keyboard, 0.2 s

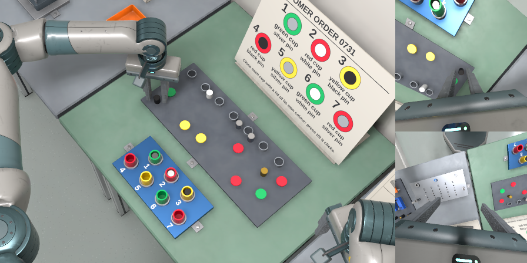R 280 1051 241, 0 100 0, -30 0 96, 128. L -98 1238 732, 0 100 -1, -99 0 17, 32. Camera 1267, 1 89 45, 100 -1 0

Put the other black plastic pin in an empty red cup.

-
